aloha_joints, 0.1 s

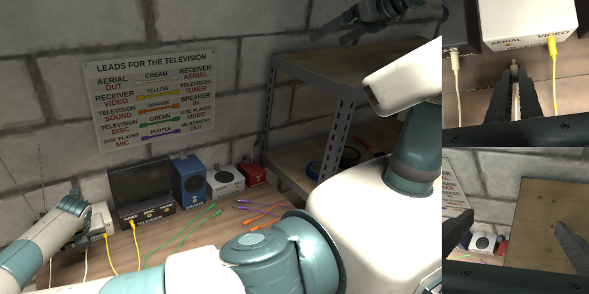R joints 2 126 33 120 105 -53 -127, 551 -329 622, 79 14 -59, 7 -99 -14, 128. L joints 59 68 -76 105 -122 59 42, 632 454 48, 42 0 -91, -1 -100 0, 11. Torso joints 811. Base. Camera -127 425 817, 74 -43 -52, -48 -87 3
[1.033, 1.189, -1.320, 1.826, -2.122, 1.032, 0.735, 0.08, 0.044, 2.192, 0.571, 2.097, 1.830, -0.924, -2.222, 1.00, 0.811, 0.000, 0.000, 0.000]

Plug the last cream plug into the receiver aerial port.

[1.039, 1.171, -1.314, 1.779, -2.115, 1.021, 0.703, 0.00, 0.042, 2.193, 0.571, 2.096, 1.830, -0.923, -2.223, 1.00, 0.811, 0.000, 0.000, 0.000]
